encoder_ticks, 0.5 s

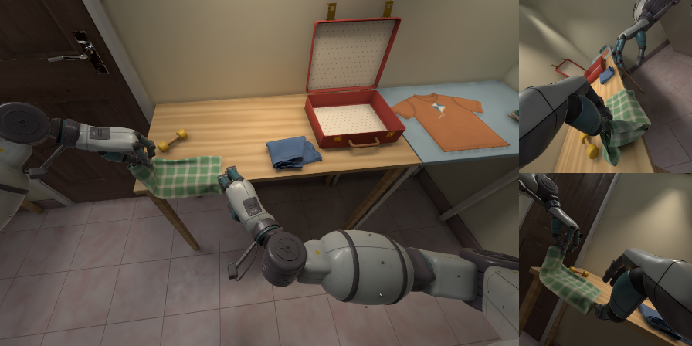R joints 51 41 -75 135 -42 -62 85, 529 49 72, 62 35 -70, 70 15 70, 55, tips 21 20 153, 30 96 154, 6 96 154. L joints 46 55 -16 109 -83 69 118, 641 283 112, 23 -20 -95, -13 96 -23, 0, tips 19 -47 154, 30 -61 154, 3 -61 154. Torso joints 435. Base. Head -6 54. Camera 210 -8 599, 59 -6 -81, -10 -99 0
2631,2517,1197,3580,1564,1346,3014,55,21,20,153,30,96,154,6,96,154,2572,2677,1868,3288,1104,2828,3392,0,19,-47,154,30,-61,154,3,-61,154,435,0,0,2048,1980,2662

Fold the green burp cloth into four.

2632,2517,1197,3580,1566,1346,3013,55,21,20,153,30,95,154,6,97,154,2659,2670,1796,3343,999,2870,3506,0,26,-85,137,28,-37,143,7,-49,148,435,0,0,2048,1980,2662
